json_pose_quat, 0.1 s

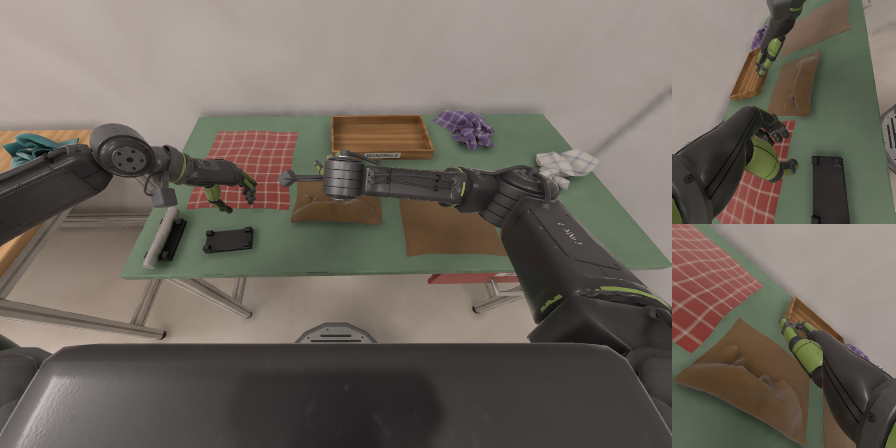R 485 4 930, 13 0 -99, 99 0 13, 30, tips 61 100 76, 26 140 100, 5 152 104, -17 136 106, -42 114 94. L 415 232 961, -1 0 -100, -58 81 1, 36, tips 15 -22 125, 21 -72 125, 4 -72 125, -13 -73 121, -27 -75 109. Base. Head 0 58. Camera 92 2 1388, 53 0 -85, 0 -100 0
{"right": {"position": [0.485, 0.004, 0.930], "rotation": [0.047, 0.706, 0.705, 0.046], "gripper": 0.030, "thumb": [0.061, 0.100, 0.076], "index": [0.026, 0.140, 0.100], "middle": [0.005, 0.152, 0.104], "ring": [-0.017, 0.136, 0.106], "little": [-0.042, 0.114, 0.094]}, "left": {"position": [0.415, 0.232, 0.961], "rotation": [0.003, 0.304, -0.953, -0.002], "gripper": 0.036, "thumb": [0.015, -0.022, 0.125], "index": [0.021, -0.072, 0.125], "middle": [0.004, -0.072, 0.125], "ring": [-0.013, -0.073, 0.121], "little": [-0.027, -0.075, 0.109]}, "base": [0.000, 0.000, 0.000], "head": [-0.001, 1.012]}

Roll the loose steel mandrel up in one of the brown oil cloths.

{"right": {"gripper": 0.029, "thumb": [0.055, 0.103, 0.075], "index": [0.026, 0.142, 0.098], "middle": [0.005, 0.154, 0.102], "ring": [-0.017, 0.144, 0.098], "little": [-0.040, 0.121, 0.087]}, "left": {"thumb": [0.015, -0.021, 0.125]}, "head": [0.000, 1.012]}
